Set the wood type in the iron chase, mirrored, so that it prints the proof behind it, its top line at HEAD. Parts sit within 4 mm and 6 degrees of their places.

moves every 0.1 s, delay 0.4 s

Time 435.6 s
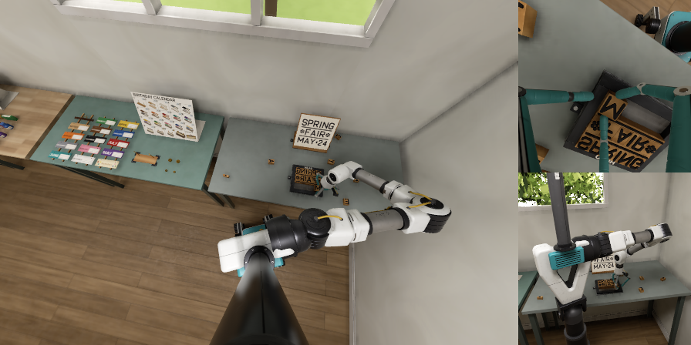C569 R596778325498600501402498518047t500470673i527514673m474514673e638650267

R474486517499484499500t500500501
R463493525500478499500
R452498533500471500500
R445499538500466500500
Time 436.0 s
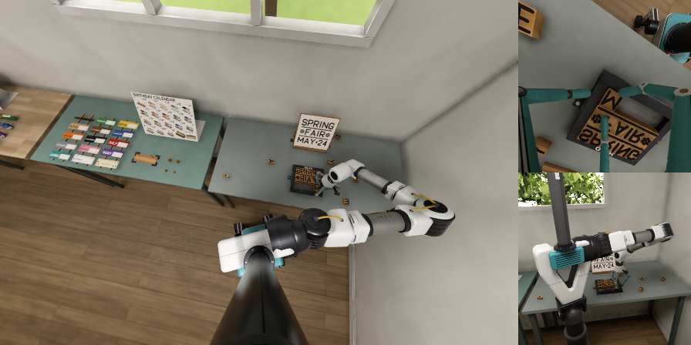C569 R595772326498600501401498515058t500465679i530518679m469518679e638649265

R441499541500464500500
R439499542501463499500
R439499541501462499500e470519564
R438498540501462499500
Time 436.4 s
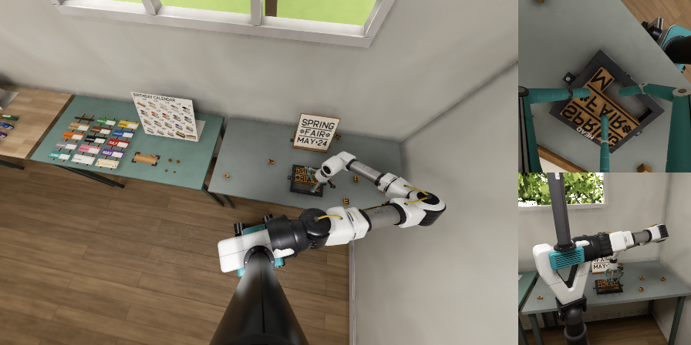C569 R581770335498600500401498486057t500465679i530518680m469518680e635655281

R439498541501462499500
R439498541501463500500
R440499540501463500500
R441498540501463500500
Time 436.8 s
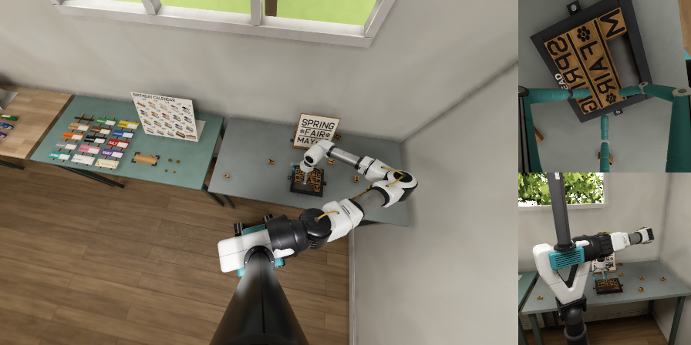C569 R560770350499600499418499443057t500465679i530518680m469518680e624663304

R444499537501465500500
R450500533501469500500
R461503525501476500500
R470505519501482500500
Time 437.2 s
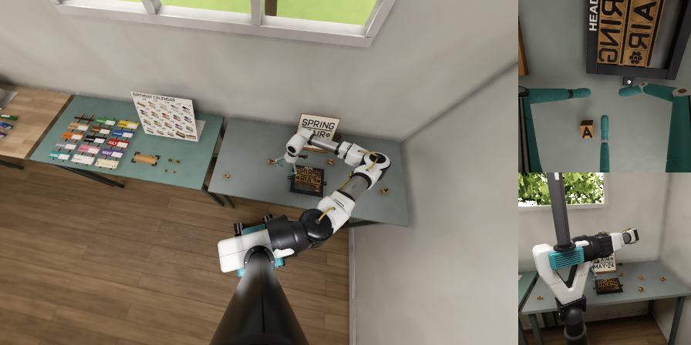C569 R539769365500600499452499412057t500465679i530518680m469518680e608668324

R481505512501488500500
R488504506501492500500
hold
R498500500
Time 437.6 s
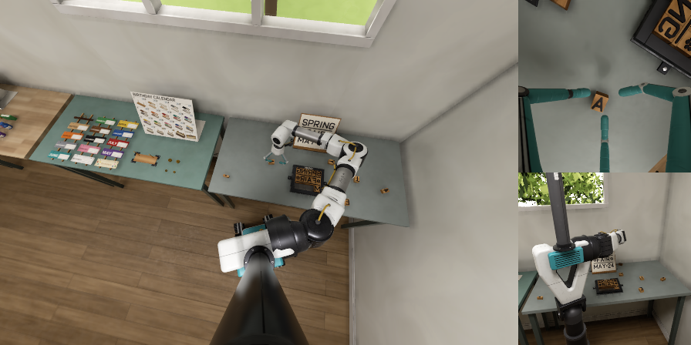C569 R523770376501600499486499401057t500465679i530518680m469518680e594671334

hold
hold
hold
hold
